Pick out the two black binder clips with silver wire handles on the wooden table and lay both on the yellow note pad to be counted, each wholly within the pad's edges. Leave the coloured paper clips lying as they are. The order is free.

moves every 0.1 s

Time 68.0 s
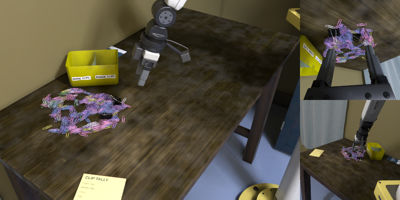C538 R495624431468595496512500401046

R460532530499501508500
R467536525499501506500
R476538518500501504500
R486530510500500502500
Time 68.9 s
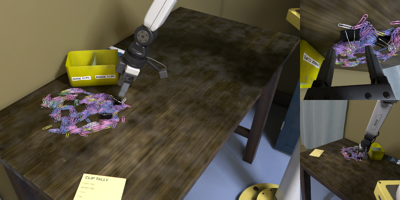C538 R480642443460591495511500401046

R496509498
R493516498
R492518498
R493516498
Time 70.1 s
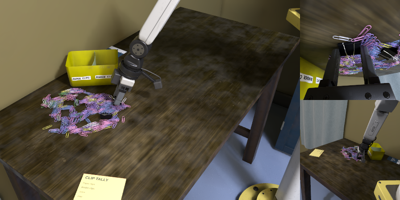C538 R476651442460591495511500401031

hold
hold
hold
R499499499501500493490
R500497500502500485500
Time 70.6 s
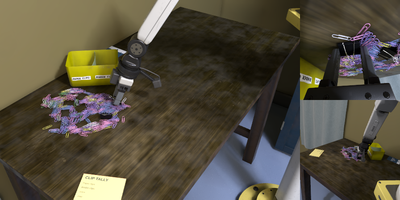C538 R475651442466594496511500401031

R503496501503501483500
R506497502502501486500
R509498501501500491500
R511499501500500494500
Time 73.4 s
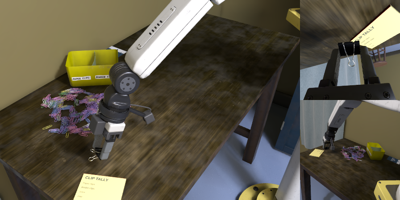C538 R472640374468592479555500416031

R493503455499493502500
R493503462499496502500
R495502474499498501500
R498500488
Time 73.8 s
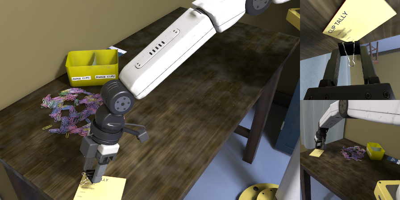C538 R470641361467591476559500419031

hold
hold
hold
R500508501
R500516501
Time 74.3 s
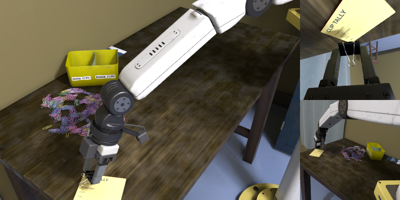C538 R470642361467591476559500419031

R500520500
R500517500
R500513500
R500508500500500500515
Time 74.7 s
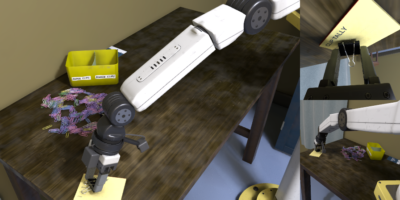C538 R470649361467591476559500419031

hold
R500501500
hold
hold
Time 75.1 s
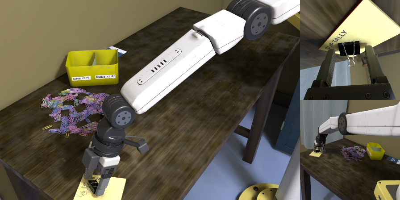C538 R470650361467591476559500419046

hold
R500489500
R500478501
R500472506501498500500
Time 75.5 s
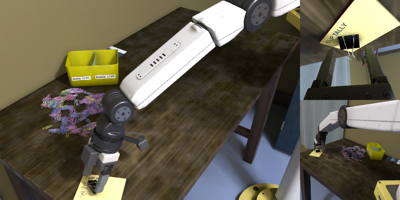C538 R470646361467591476559500419046

R500478520502493499500
R499483534502489499500
R500491543502485499500
R500497545502482498500
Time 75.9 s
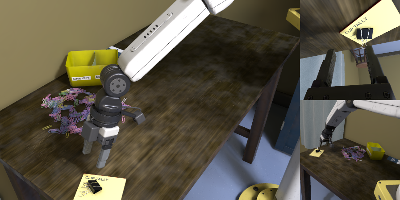C538 R470638373472592474570501428046

R500501545503481498500
R500502545503481498500
R501503546503481499500
R500503546503481499500
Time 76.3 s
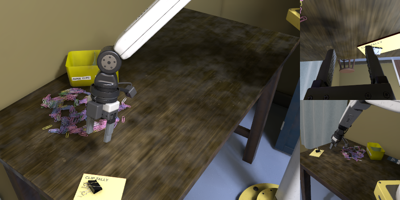C538 R470639392482594471586501450046

R500503546503481498500
R500503546503481498500
R500503547503481499500
R500504546503482499500
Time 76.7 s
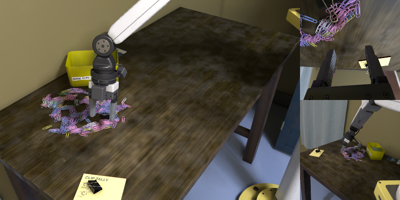C538 R470640411491595471597501475046

R500504545503486499500
R500504541502490499500
R499502526
hold
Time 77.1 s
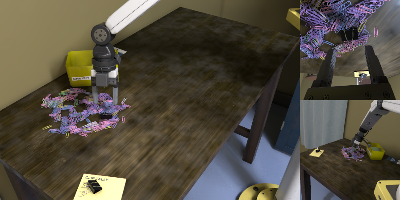C538 R470642427497596472599500490046

hold
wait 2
R500509497500499500500
R500518494
R500521493500499500500
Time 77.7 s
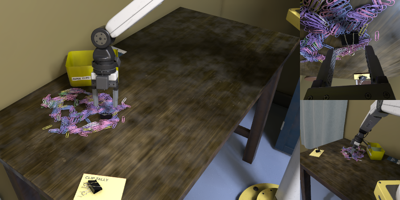C538 R470644426497596473600500491046

R499518494
R499513496
R500508498
R500504499
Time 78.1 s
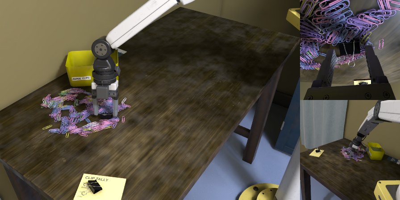C538 R470651424497596473600500491046

hold
hold
R500500500500500500478
hold
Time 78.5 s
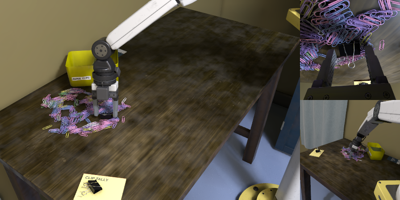C538 R470651424497596473600500491045

hold
hold
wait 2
R500498500508500499490
R500496500516500498500
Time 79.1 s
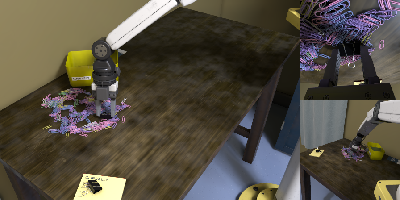C538 R470651424498597476600500491031

R500495500520500498500
R500496501520500499500
R500496501520500499500
R500496503518500499500
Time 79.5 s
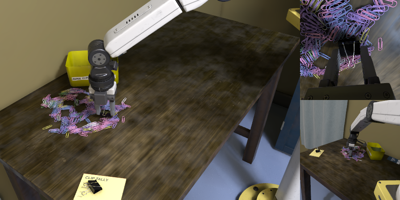C538 R470649424500600501600500491031

R501498507512500499500
R501499509506500499500
R501499511
R501498511500500500500
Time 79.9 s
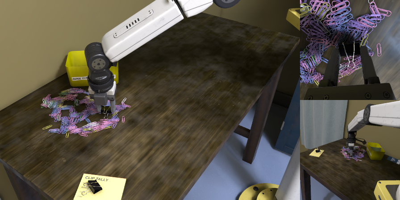C538 R470649427502599516600500491031

R500495510496500501500
R500492509491500501500
R500486508486500501500
R501483506484500501500
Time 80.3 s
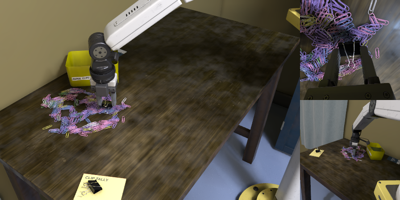C538 R471646431501600508600500491031

R500487504489500501500
hold
hold
hold
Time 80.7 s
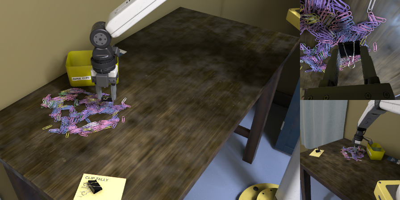C538 R471642432499600495600500491031

R503498483499502500500
R505497466498505501500
R506496456498511501500
R506496456497515502500
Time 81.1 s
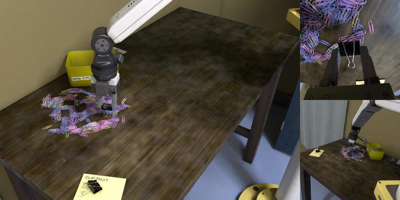C538 R472641421498600493599501483031

R506496455496517502500
R506497455495517502500
R506498455495517502500
R506499455495518503500
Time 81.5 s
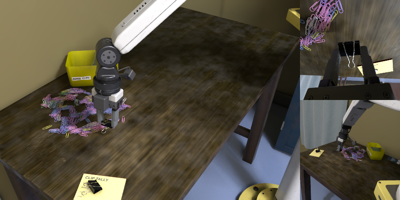C538 R475640400492599488590502457031

R506499455496518503500
R505500455496517502500
R505501455495517502500
R506502456495518502500
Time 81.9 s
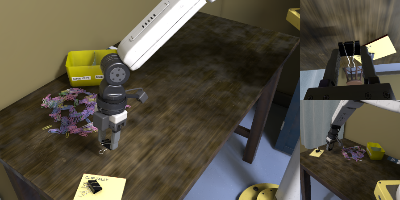C538 R476640384486598485578502438031

R506502456496518502500
R505502455496517502500
R506503457497513502500
R505503461498508502500
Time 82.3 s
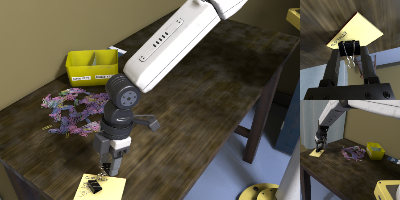C538 R479641363479596484561500421031

R504502476499504501500
R501501491
hold
hold
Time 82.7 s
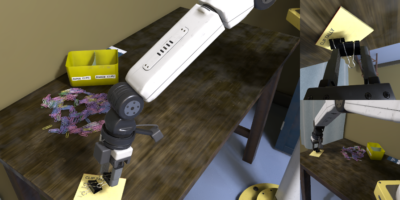C538 R479641359478596484559500419031

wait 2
R500508500
R500516500
R501519500
R500517500
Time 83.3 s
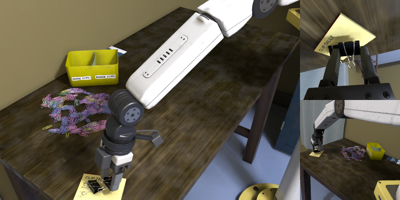C538 R479646359478596484559500419031

R500513500
R500508500500500500515
R500503500
hold
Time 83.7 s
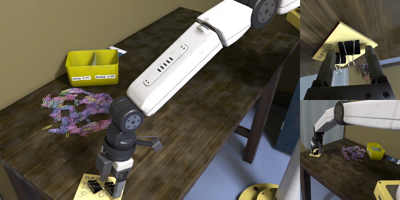C538 R480650359478596484559500419046

R500501500
hold
hold
hold
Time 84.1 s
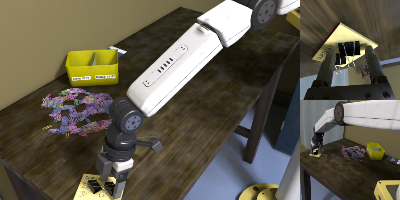C538 R480650359478596484559500419046

R500487500
R500474500
R502463502
R506461505
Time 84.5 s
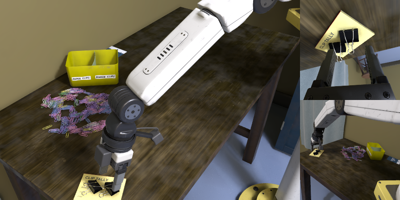C538 R480642360478596484559500419046

R511462508
R513470510
R510483508
hold
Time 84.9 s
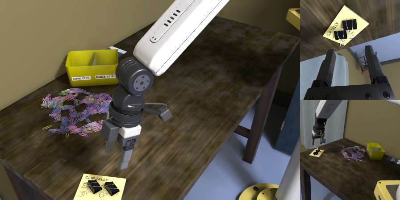C538 R484629363477596484559500419046

hold
hold
hold
hold
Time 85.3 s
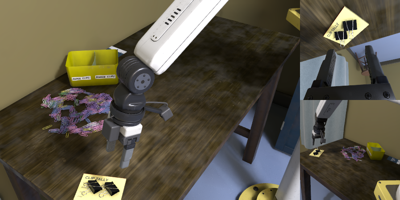C538 R484629363478596484559500419046

hold
hold
hold
hold
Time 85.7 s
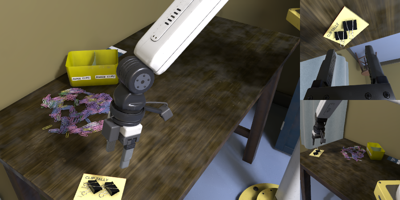C538 R484629363478596484559500419046

done
